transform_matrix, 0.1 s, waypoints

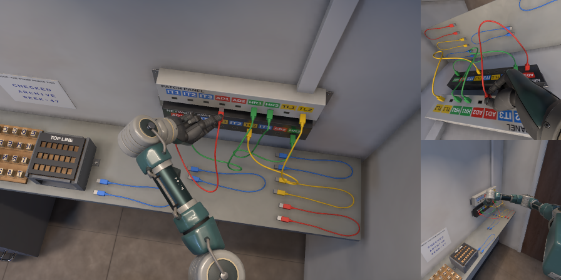R 661 -355 1183, 62 -78 -7, 5 13 -99, 1, tips 14 35 125, 16 57 127, 7 44 65, -10 42 58, -21 41 53. Base. Camera 246 -401 2076, 38 6 -93, 15 -99 0
matrix: -0.782 0.052 0.622 0.661 -0.612 0.134 -0.780 -0.355 -0.124 -0.990 -0.073 1.183; gripper: 0.001; thumb: 0.014 0.035 0.125; index: 0.016 0.057 0.127; middle: 0.007 0.044 0.065; ring: -0.010 0.042 0.058; little: -0.021 0.041 0.053
base: 0.000 0.000 0.000

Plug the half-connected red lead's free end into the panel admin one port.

matrix: -0.784 0.056 0.619 0.661 -0.608 0.137 -0.782 -0.355 -0.129 -0.989 -0.073 1.183; gripper: 0.000; thumb: 0.015 0.044 0.123; index: 0.017 0.047 0.124; middle: 0.007 0.044 0.067; ring: -0.010 0.042 0.060; little: -0.021 0.040 0.054
